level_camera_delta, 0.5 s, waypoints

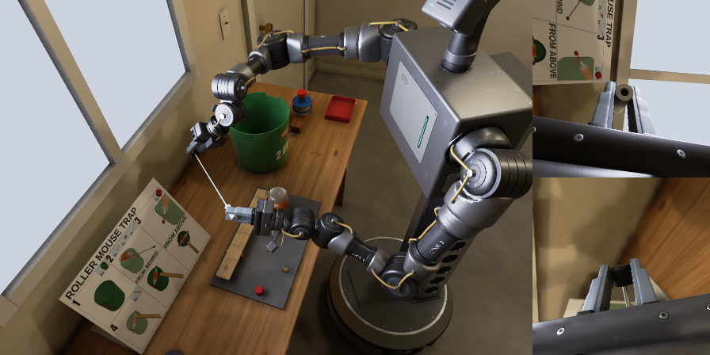R -305 904 898, -69 72 1, 67 64 38, 25. L -171 906 640, -98 -15 11, 16 -98 8, 17. Base. Camera 1158, -6 76 65, 100 7 0

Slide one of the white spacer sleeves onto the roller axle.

R501500500500500500475 L496500507500500500494 B500500500
